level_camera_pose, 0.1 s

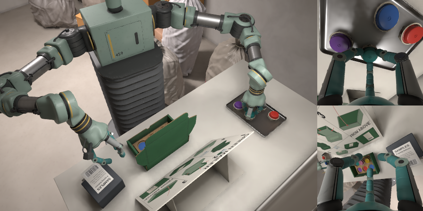R -181 687 355, 44 88 -15, -83 47 31, 42, tips 0 -29 147, 25 15 147, -25 14 147. L 391 900 661, 9 100 -4, 100 -9 2, 33, tips 0 24 146, 23 -13 146, -20 -12 146. Base. Camera 937, -4 78 63, 100 5 0
R455672339544588485417547531042t500500500i500500500m500500500 L598725415509600496600491502033t500500500i500500500m500500500 B500500500

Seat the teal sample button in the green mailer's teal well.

Rt500501500 L596715415510599494600490502019t500488495i484510492m514508494
